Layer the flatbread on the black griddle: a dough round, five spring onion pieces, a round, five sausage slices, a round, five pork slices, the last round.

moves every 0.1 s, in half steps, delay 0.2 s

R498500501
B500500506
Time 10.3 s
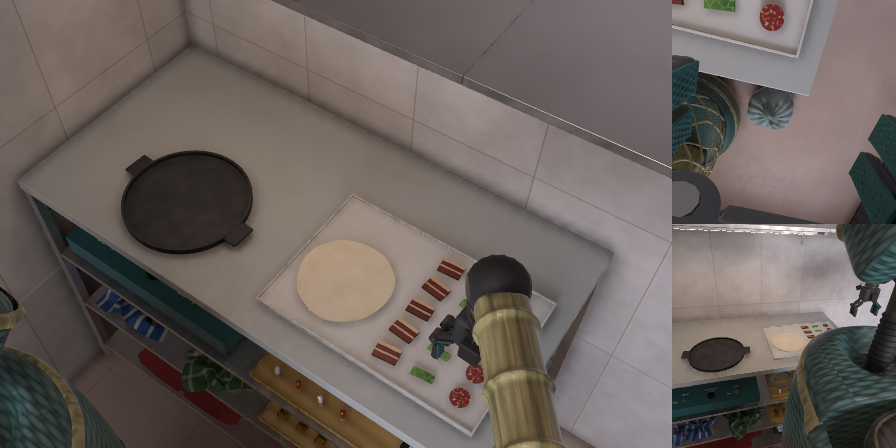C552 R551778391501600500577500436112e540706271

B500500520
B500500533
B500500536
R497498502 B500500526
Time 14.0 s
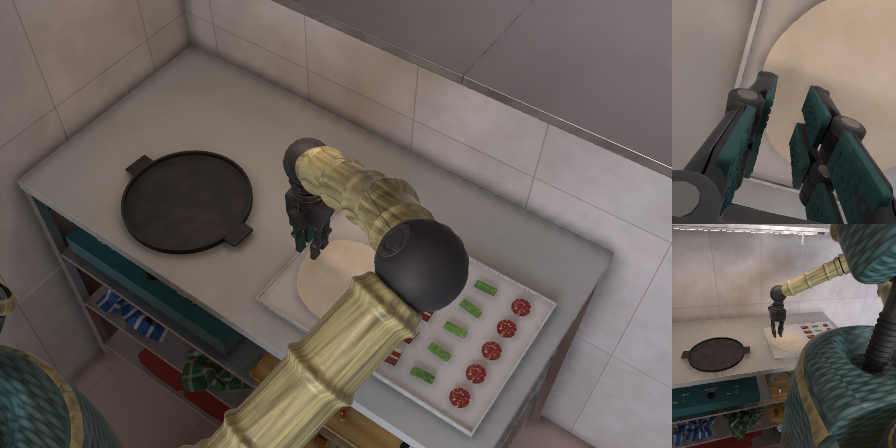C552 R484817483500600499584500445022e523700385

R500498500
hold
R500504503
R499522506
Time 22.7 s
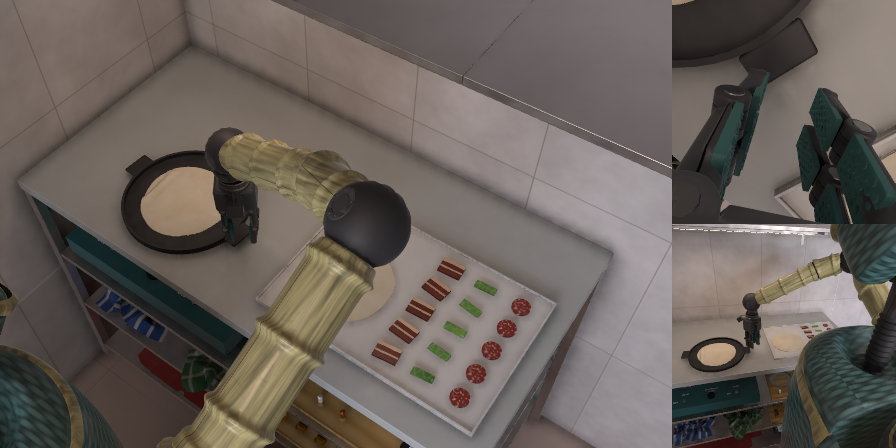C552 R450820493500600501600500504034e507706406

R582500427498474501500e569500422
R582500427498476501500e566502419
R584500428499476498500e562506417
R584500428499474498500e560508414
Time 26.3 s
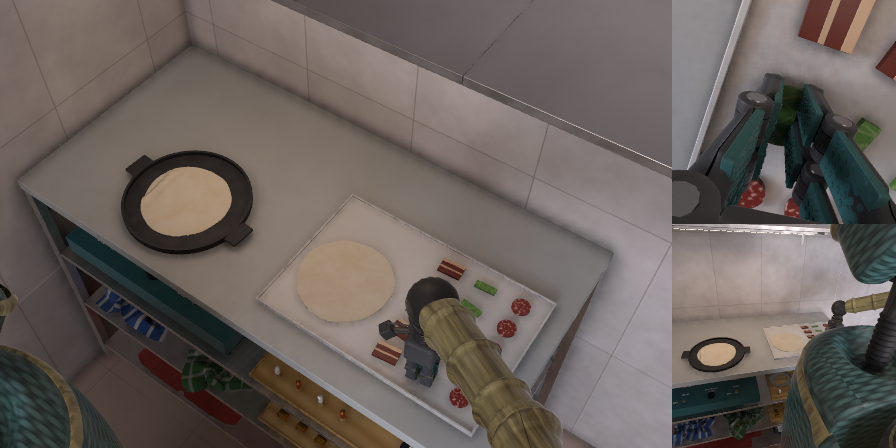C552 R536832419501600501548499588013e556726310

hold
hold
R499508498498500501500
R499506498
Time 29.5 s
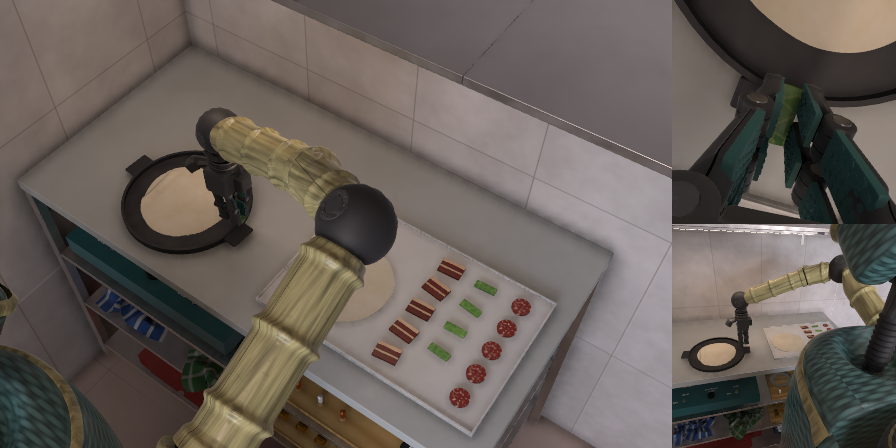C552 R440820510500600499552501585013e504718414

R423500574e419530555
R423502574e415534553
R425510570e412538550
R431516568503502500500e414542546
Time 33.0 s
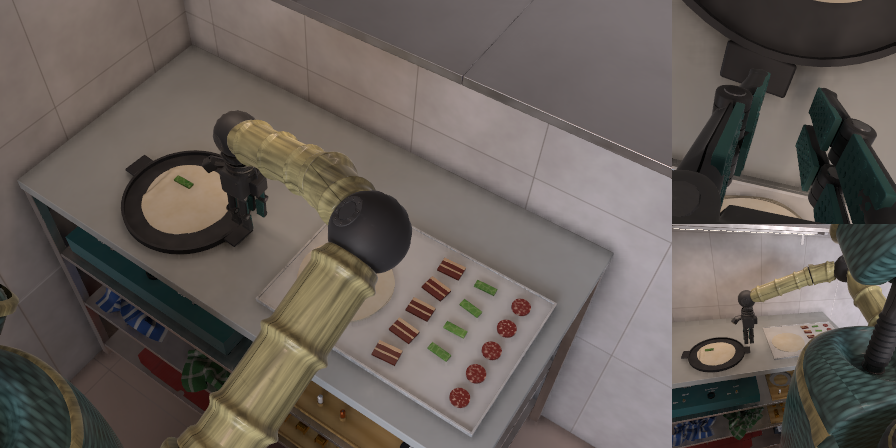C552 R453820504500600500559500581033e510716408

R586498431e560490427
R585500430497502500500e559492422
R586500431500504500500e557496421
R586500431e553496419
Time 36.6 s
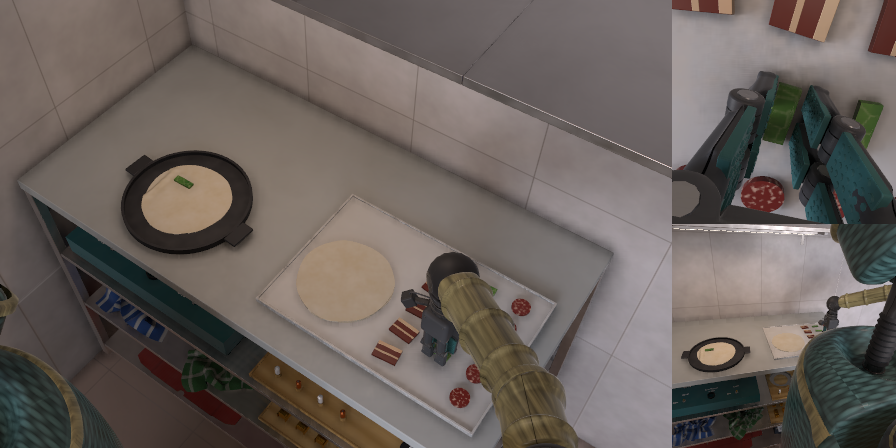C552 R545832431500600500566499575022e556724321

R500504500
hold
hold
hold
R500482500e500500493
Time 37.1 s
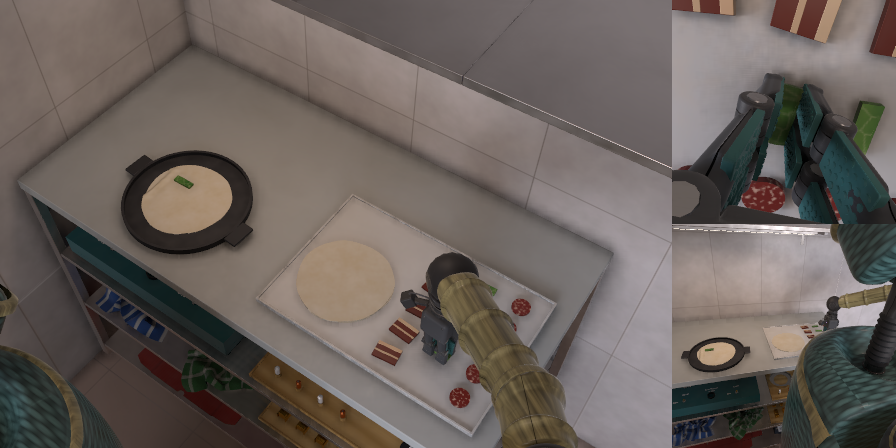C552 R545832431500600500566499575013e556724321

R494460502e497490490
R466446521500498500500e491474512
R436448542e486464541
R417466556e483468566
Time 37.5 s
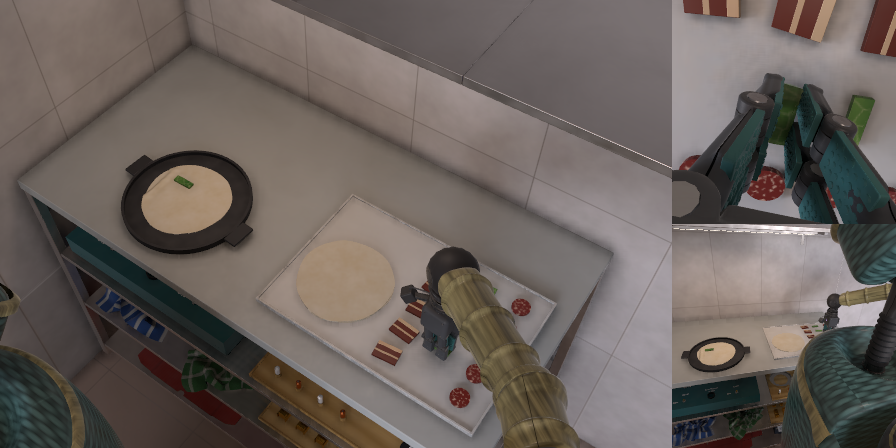C552 R544826431500600501566500575013e556724320

R409484562498498501500e483476579
R408496561498496501500e479480587
R406500562e476480587
R406500562500498500500e473484586
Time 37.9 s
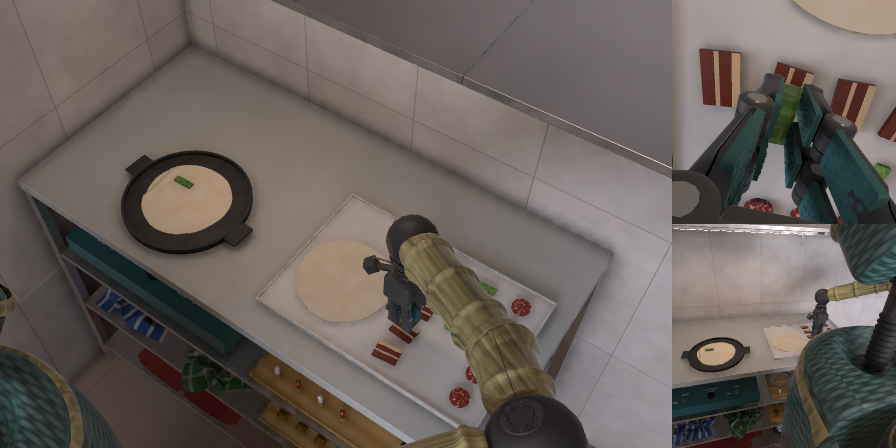C552 R526820444500600500564500576013e552717333

R406498562e470486586
R406500562501498502500e466488587
R406500562503496500500e463490586
R406500562e459490584
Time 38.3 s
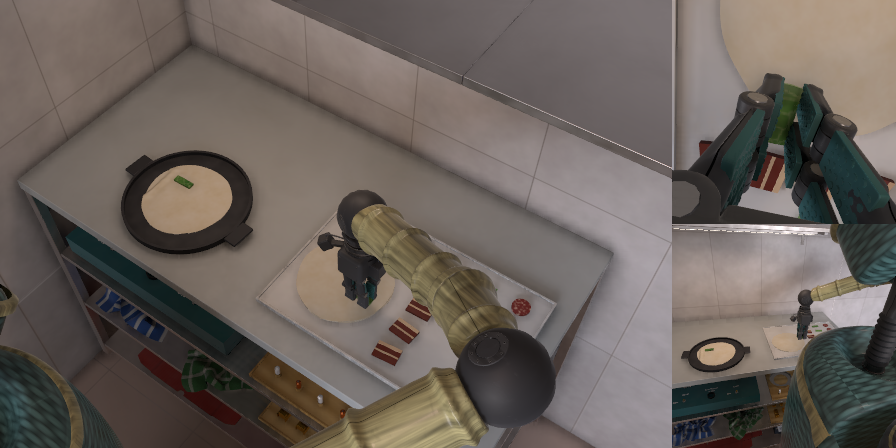C552 R506820457500600499563500577013e546713353

R408498563500498500500e455494585
R409500562500498500500e453498584
R406500562501498502500e451500581
R406500562501496502500e447502581
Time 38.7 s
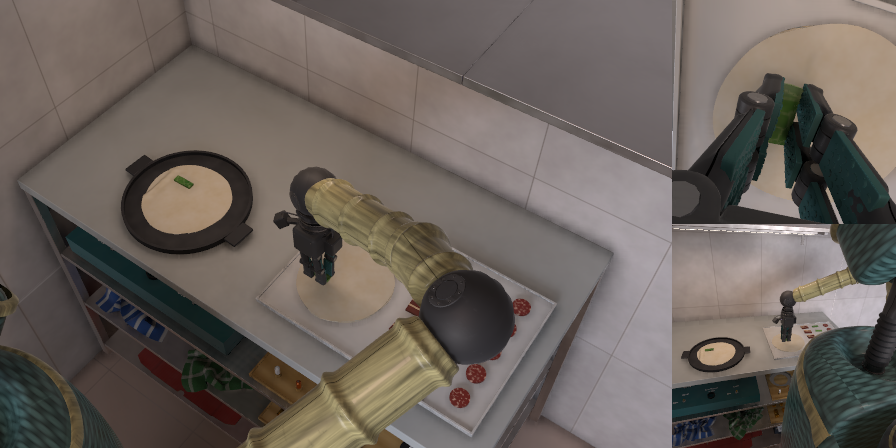C552 R485820471501600499562500579013e536711372

R406498562e444504578
R408500561e440504576
R408500561502498499500e439508575
R408500563e436510572
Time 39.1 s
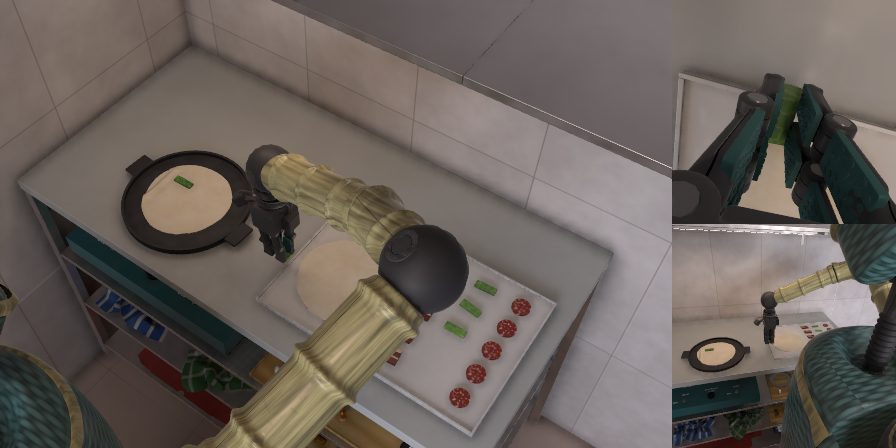C552 R465820485500600499560500580013e525711390

R408500563501498502500e432512570
R406500562501496502500e430514566
R409500562e428516563
R408500561e426520562
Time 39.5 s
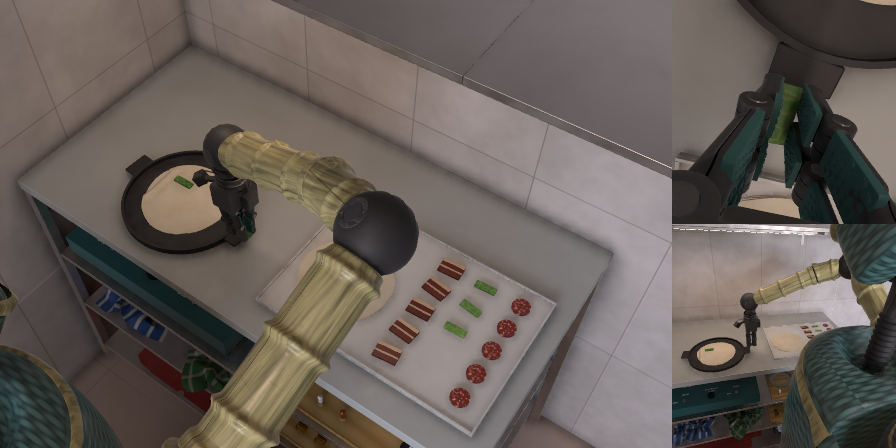C552 R444820499500600499559500581013e510713407

R406500562500498500500e422522560
R408500563500496500500e420524557
R408500563503496500500e417526553
R409508559e417530549
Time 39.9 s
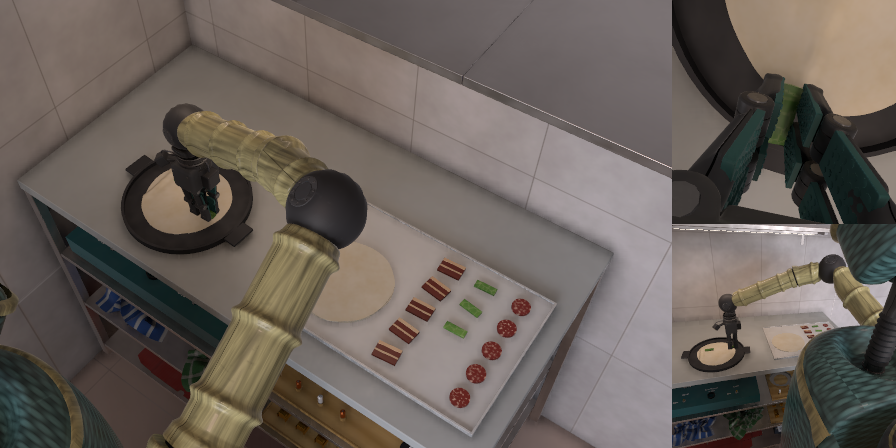C552 R424820512500600499557501582013e493718421

R416516555503498500500e420536547
R436532544
R459544529502498499500
R481542515
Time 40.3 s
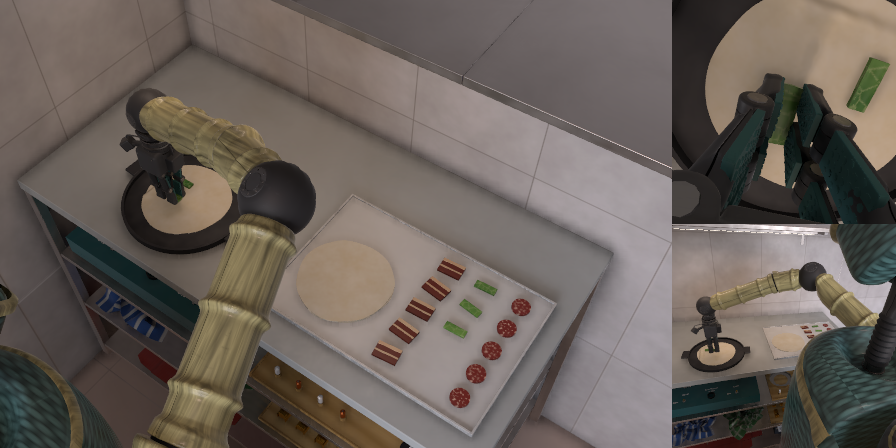C552 R405823525500600499556501583013e475725432

R495530504501498502500
R503516500
hold
hold
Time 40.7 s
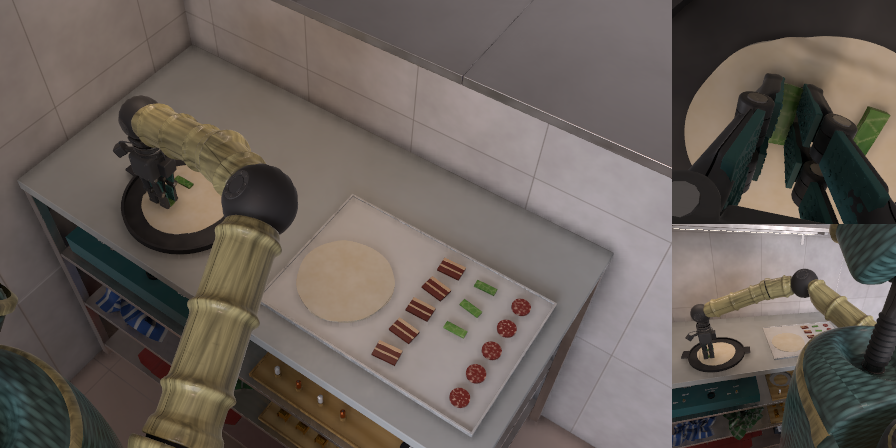C552 R401831528500600499554501584013e468731437

hold
hold
R500500500500500500519
hold
hold
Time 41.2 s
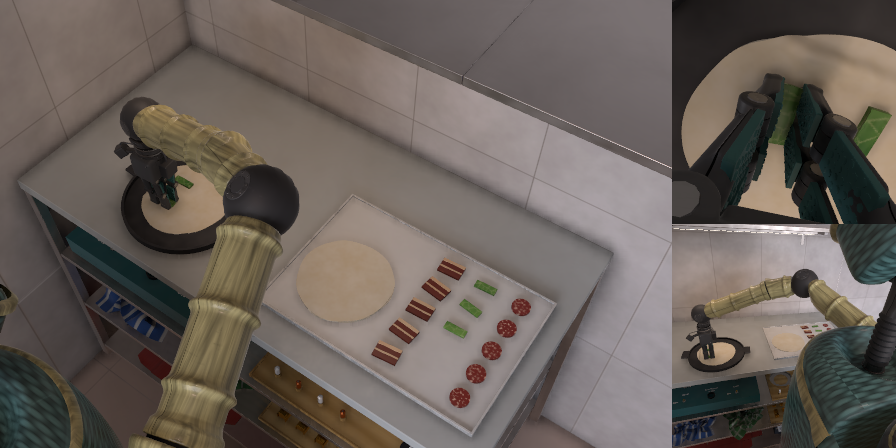C552 R401831528500600500554500584013e468731437

hold
hold
hold
R500478500
R506458495e510476490
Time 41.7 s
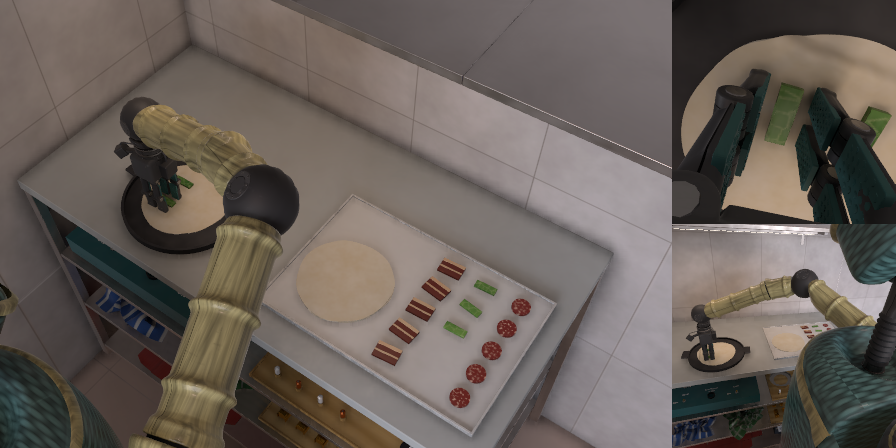C552 R401831528500600500554500584032e468731437

R537450479e540466477
R568458460500500500503e569458462
R591472451e586462454
R595486447e588470450
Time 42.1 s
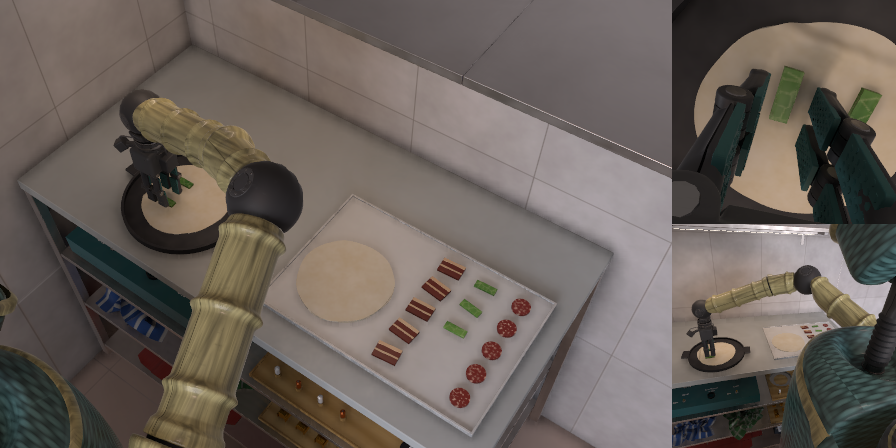C552 R404824526500600500554500584032e472727434

R597496446e585478450
R597498446e583482447
R597500446e580484443
R597502446e576486442
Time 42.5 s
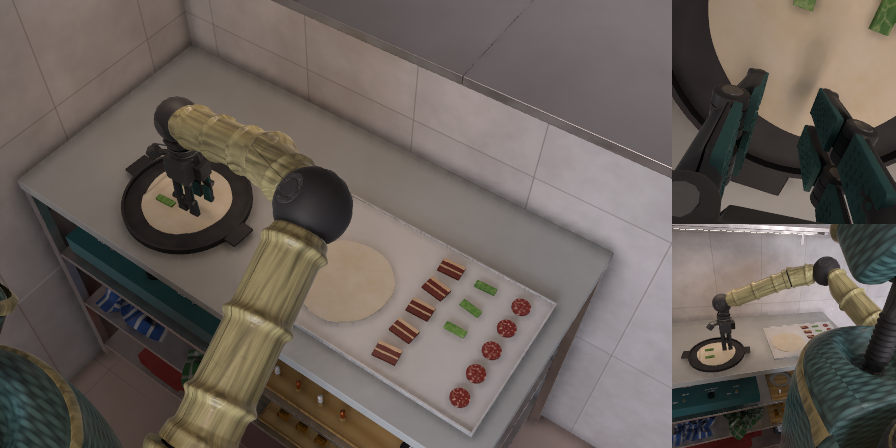C552 R424820515500600501554500584035e491719423

R597500446e574486438
R597500446e571490438
R595500447e568492435
R595500447e566496434
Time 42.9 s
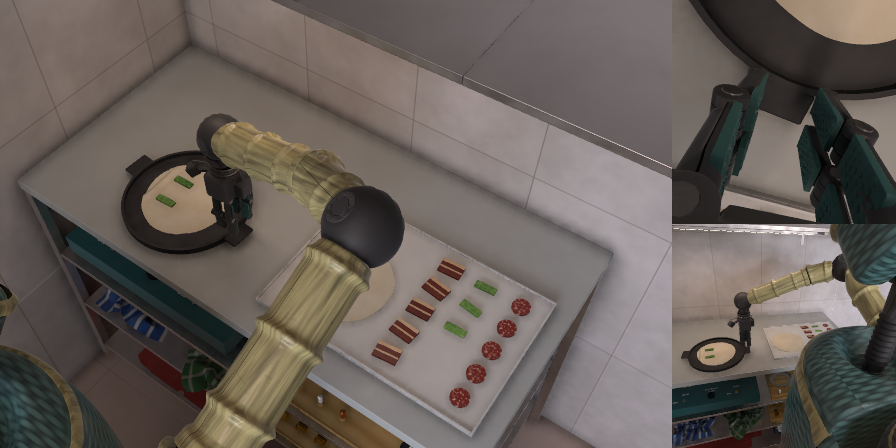C552 R446820503500600500554500584035e508716410

R598498447e563494431
R597498448e559496429
R595500447e556500429
R595502447e554502426
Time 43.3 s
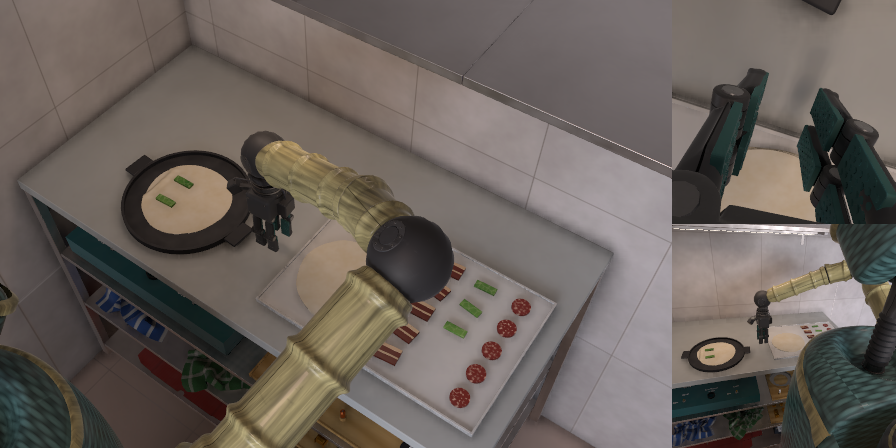C552 R467820491500600500554500584035e523714395

R595498447500502500500e551502425
R595498447e548504425
R595500447e542504427
R595500447e540508427
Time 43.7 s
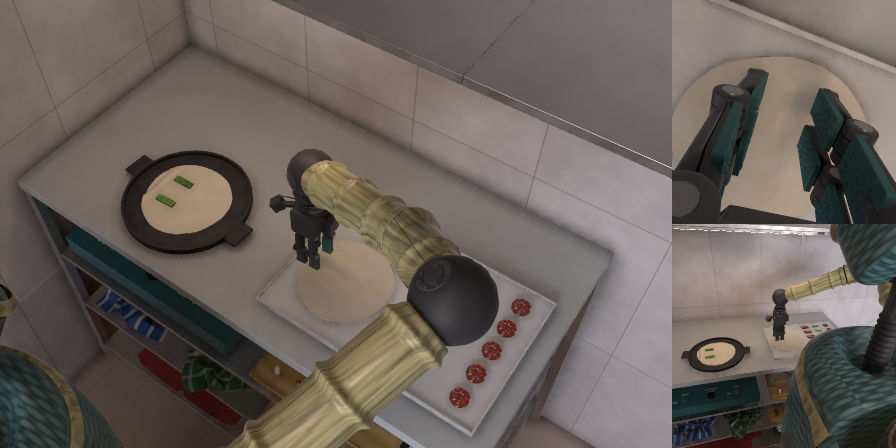C552 R488820479500600500555500584035e535715378

R595500447e538510425
R595500447e536512425
R594500448e531512426
R594500448e528514428
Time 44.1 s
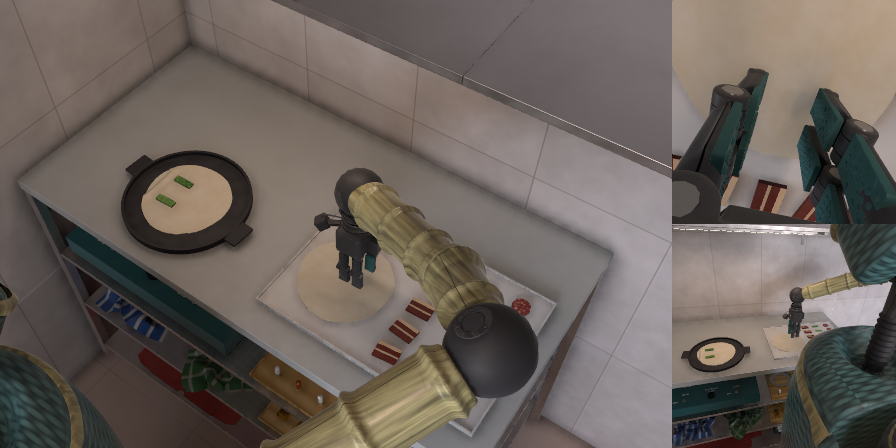C552 R509820468500600501555500583035e544716361

R595498447e525514428
R595500447e523518432
R594502448e520518434
R589506452e516516442
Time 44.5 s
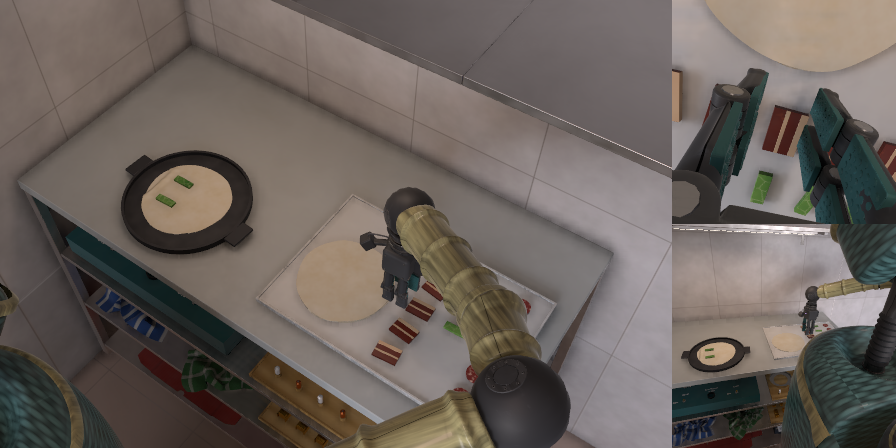C552 R531820456500600501555500583035e551719345

R575512460e513518455
R557520469e510518470
R532524483e506514488
R511524494e503510500
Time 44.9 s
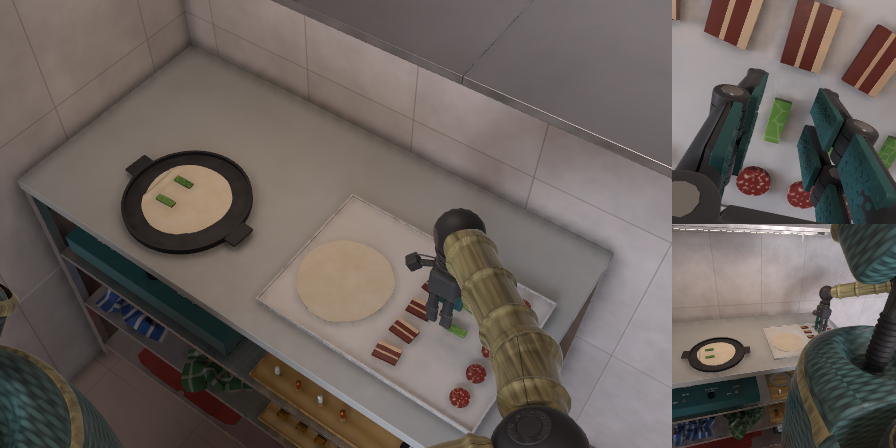C552 R550822445500600500555500583035e555724331

R500514500
hold
hold
hold
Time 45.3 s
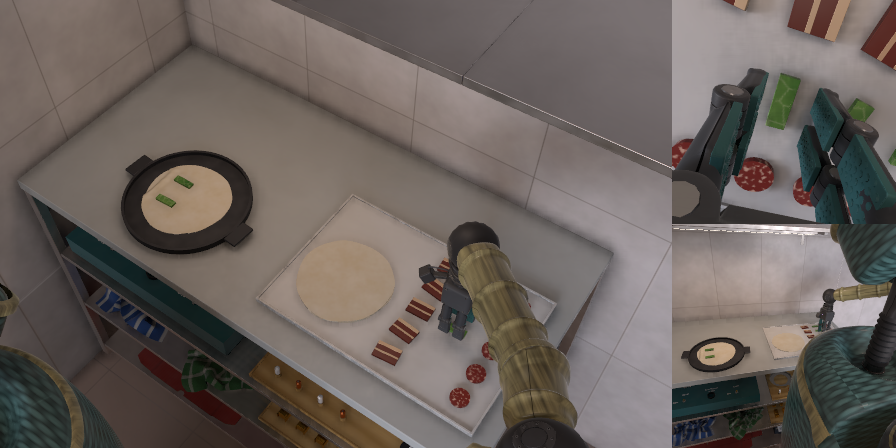C552 R554827443500600500555500583035e556726330

hold
hold
R497500500
hold
R498498501
R498498501
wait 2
R497510500
R496520501
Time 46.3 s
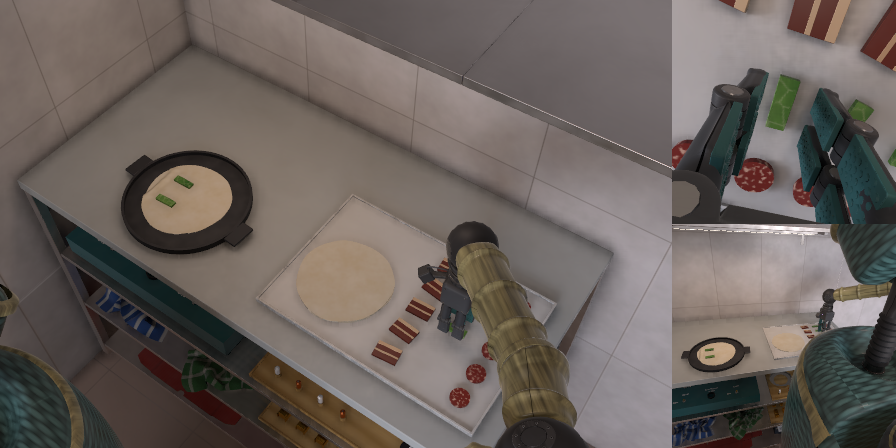C552 R554826443500600500555500583035e555726330

R497524502
R498520501500498500486
R500514500
R500508500
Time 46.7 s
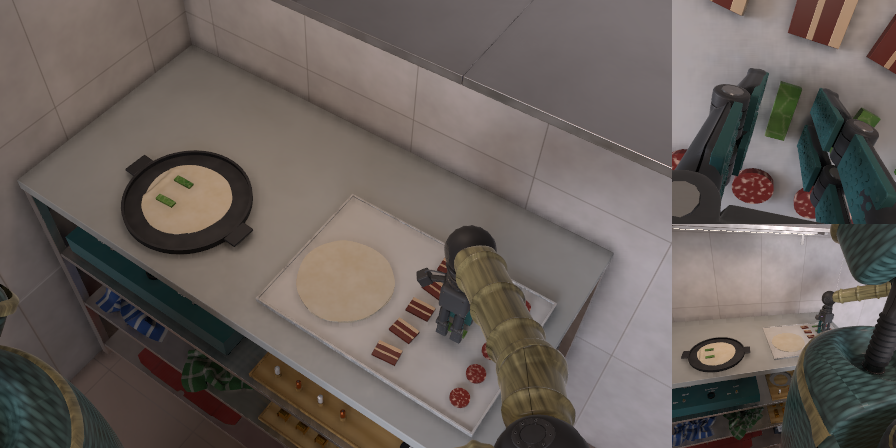C552 R554830443500600500555500583035e556727331

hold
hold
R499504498498500501490
hold
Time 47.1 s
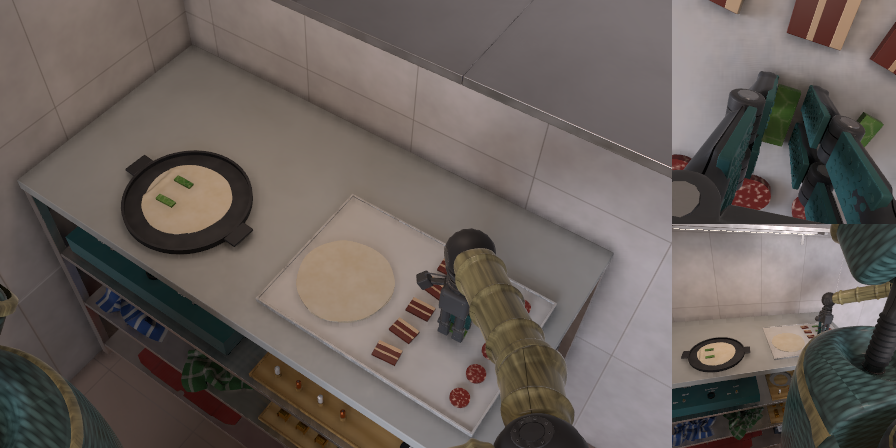C552 R554832443500600500554499584021e556727332

R497504500
hold
R497504500500500500497
hold
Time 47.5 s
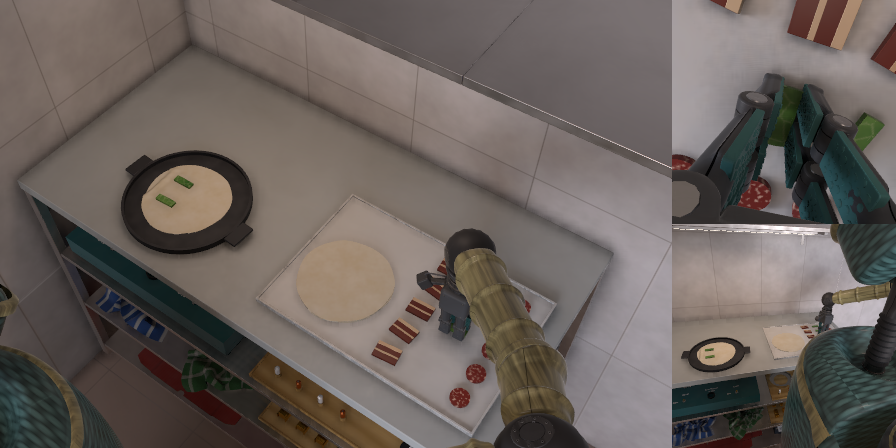C552 R554832443500600500554500584014e556727332

hold
hold
R499482498e501500494
R492460503e498490491
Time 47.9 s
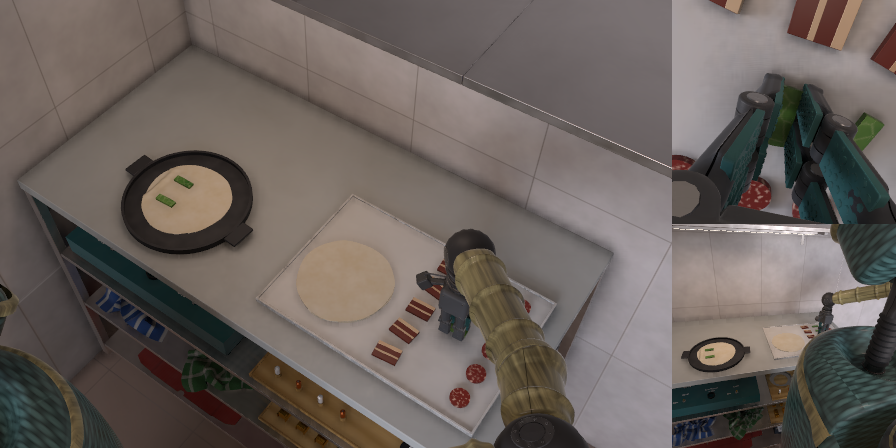C552 R554832443500600500554499584013e556727332

R467446523e491476515
R439448545e485468539
R419466559e481472560
R412484563e479482574
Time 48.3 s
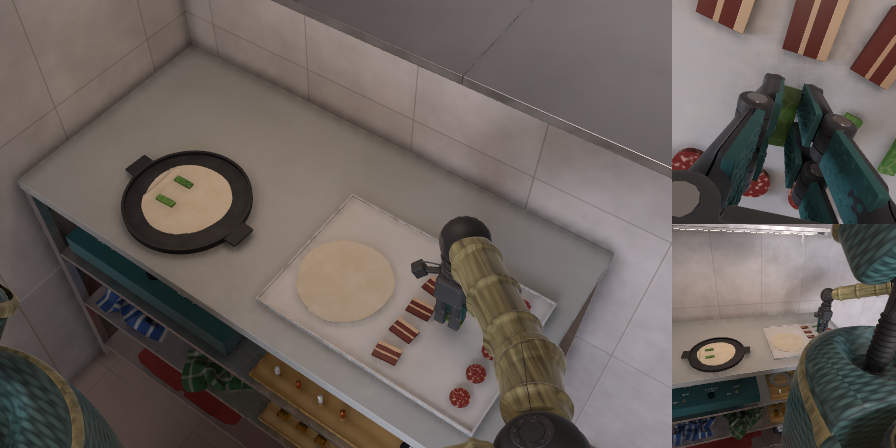C552 R549823446500600500554500584013e555725332

R409496565e475484579
R409498565e472486582
R409500565e471488580
R409498565e468490580
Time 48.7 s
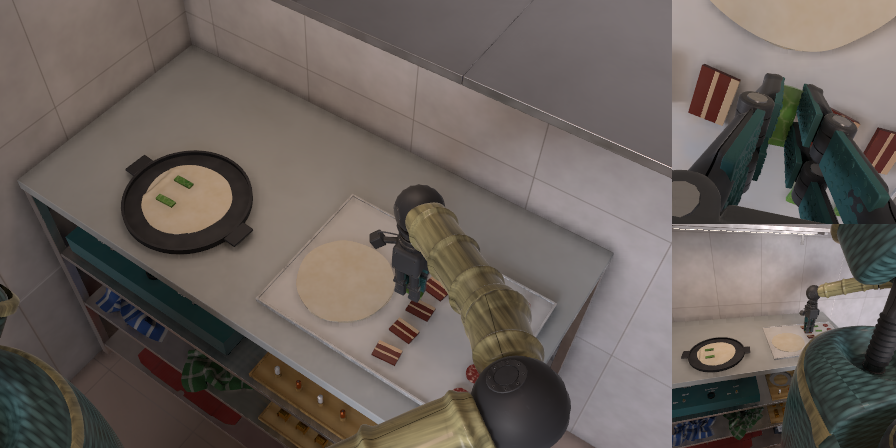C552 R530820460500600500554500584013e550720347

R409498565e464492581
R408502563e461496580
R409500565e458496580
R409498565e455498580
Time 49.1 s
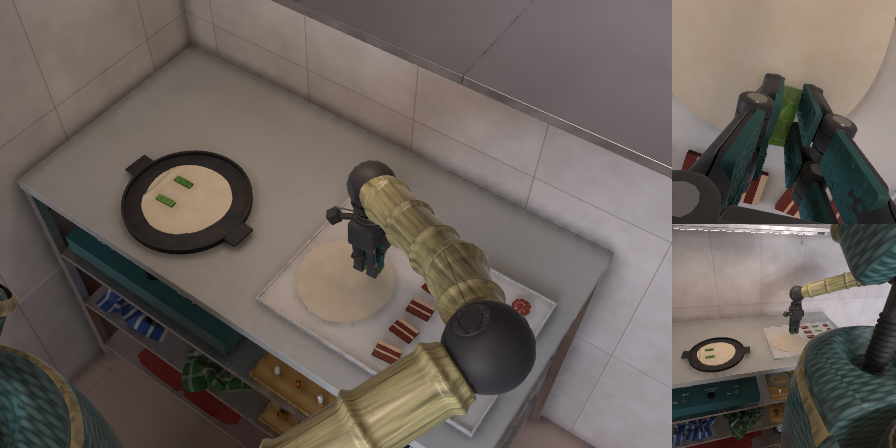C552 R510820475500600500554500584013e543717365

R409498565e451498578
R409500565e448502577
R410500564e446504577
R410500564e442506575
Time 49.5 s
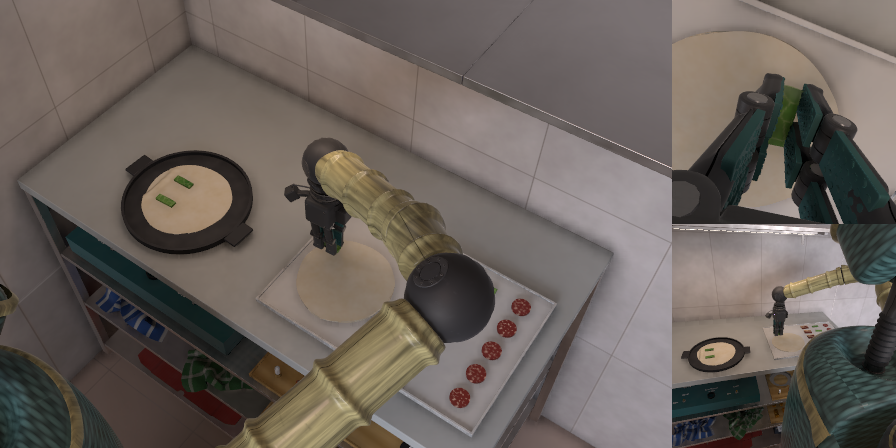C552 R490820489500600500554500584013e533717383

R409500565e438508573
R409500565e436512572
R409500565e435514570
R409498565e431514568
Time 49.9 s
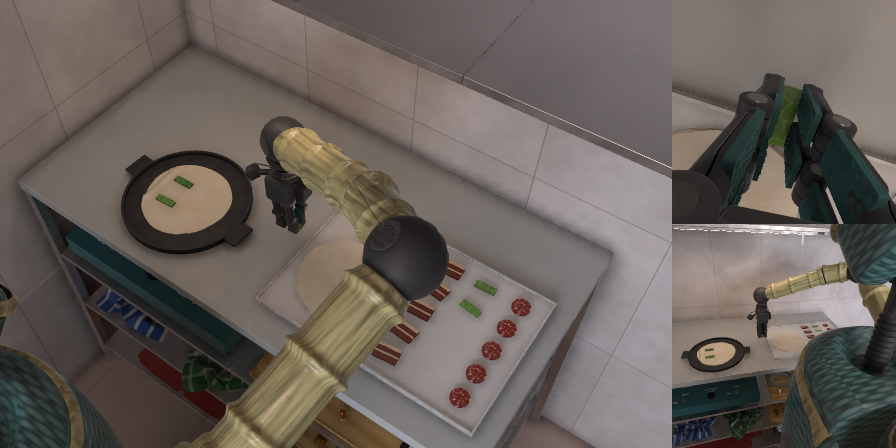C552 R470820503500600500554500584013e520718400

R409500565e427518566
R409500565e425520563
R409500565e421522561
R410502564e417524559
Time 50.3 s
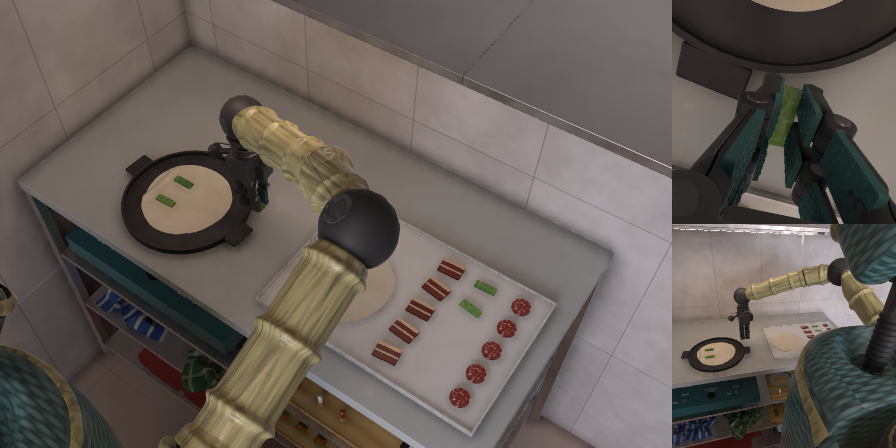C552 R450820518500600499554501584013e505721415

R412508563e416528555
R417516559502500499500e418536551
R434532546
R458544530
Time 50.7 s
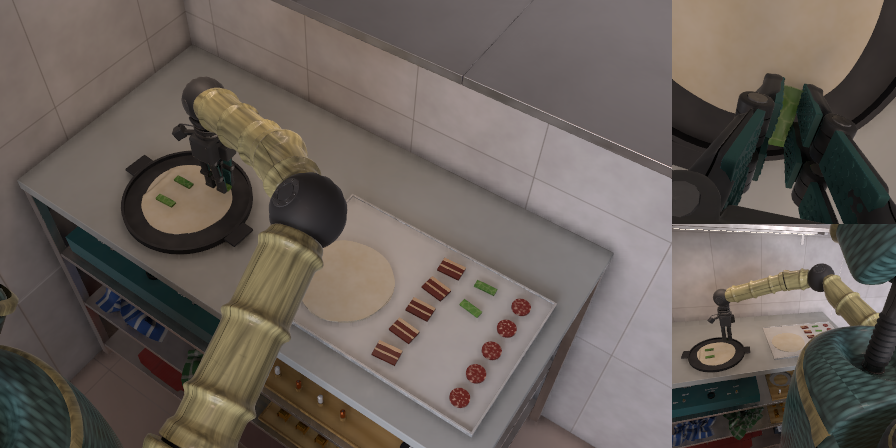C552 R431821532500600499554501584013e486727428

R483540513
R497532502
R503516500
hold
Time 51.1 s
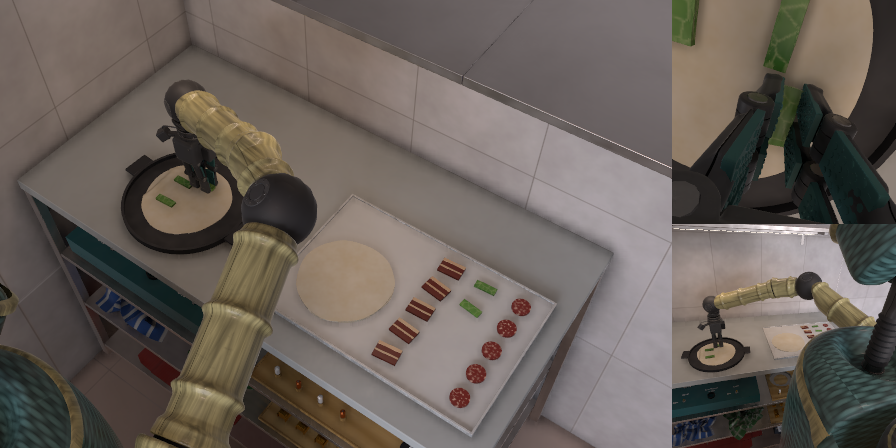C552 R422830537500600499554500584013e475735435

hold
hold
hold
hold
R502500499
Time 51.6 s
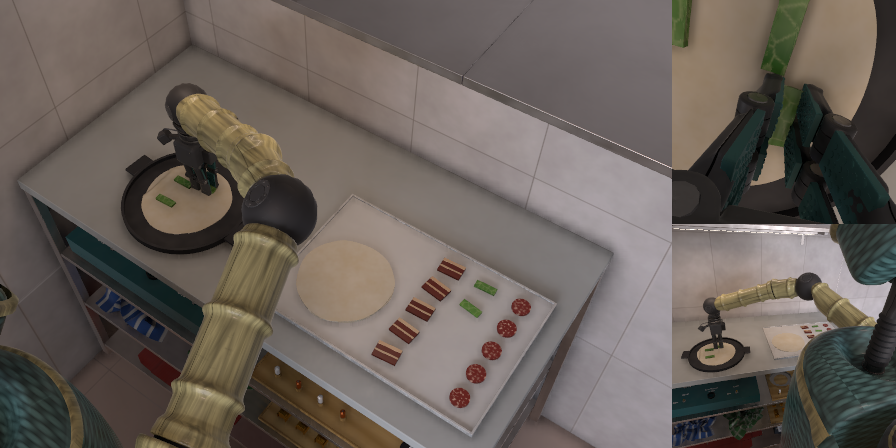C552 R422831537500600500554500584013e475736435

R503500498
hold
hold
hold
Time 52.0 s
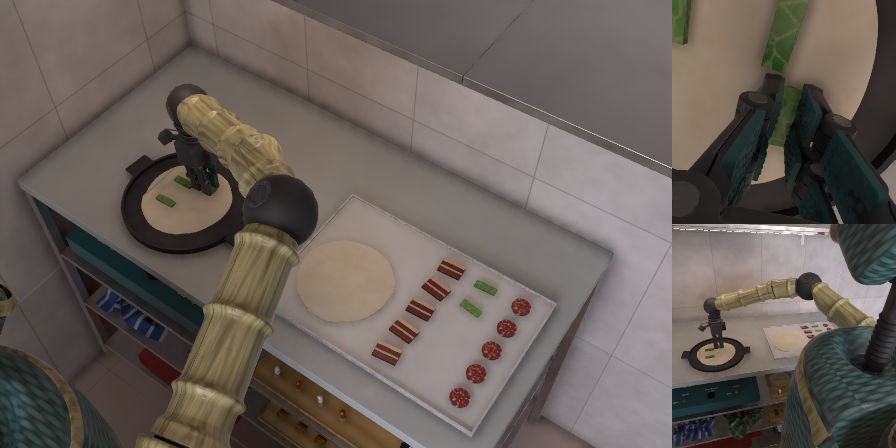C552 R423831537500600500554500584013e475735435

hold
R500500500500500500519
hold
hold
hold
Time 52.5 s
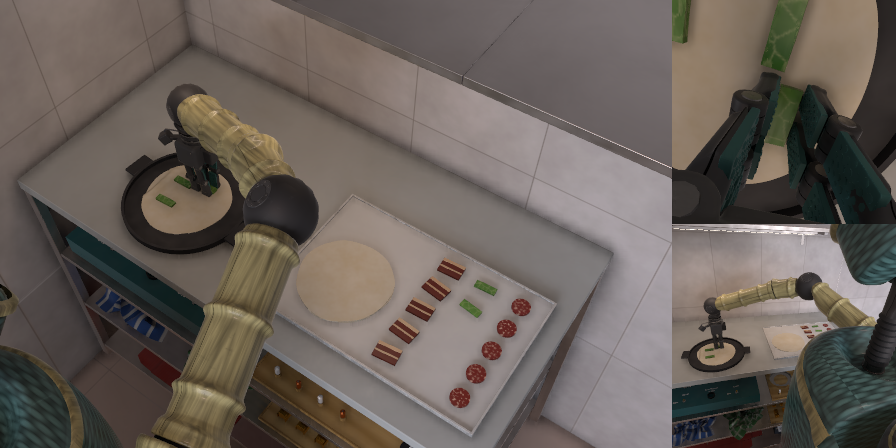C552 R423831537500600500554500584027e476735435

hold
hold
R500478500
R505458496500502500500e511480491
R534450479500504500500e540468477
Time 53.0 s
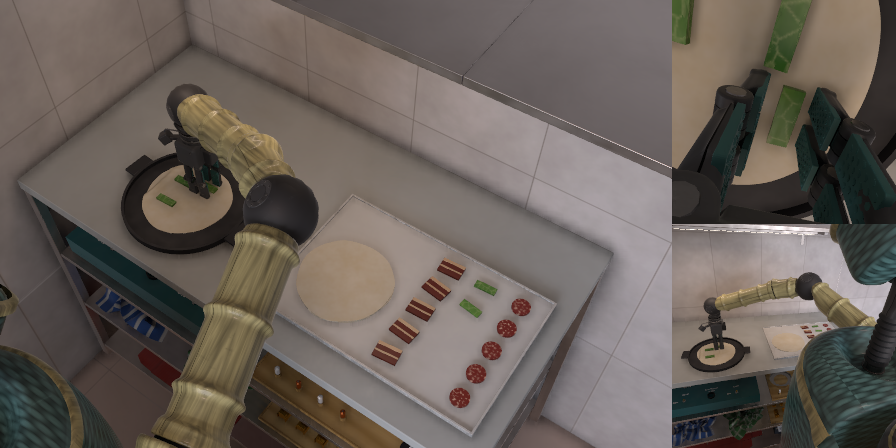C552 R423831537500600500554500584032e476735435

R568458460500504500503e565458460
R589472449500504500500e581460451
R593486444498506501500e584472448
R595496443498506501500e581476445
